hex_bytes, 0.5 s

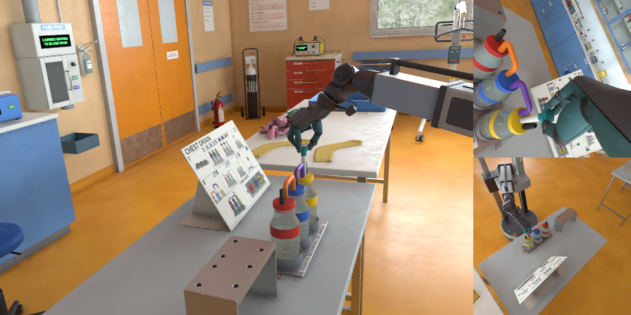R 175 344 1169, -6 96 28, -99 -2 -12, 16, tips 14 30 121, 24 61 123, 6 62 122, -8 29 64, -17 31 57. Base. Camera 1374, -2 30 95, 100 6 0

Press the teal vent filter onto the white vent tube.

8008057FC80D80D802FD88148587C47F47CE7EC7F77C97DA800800800800800800800800800
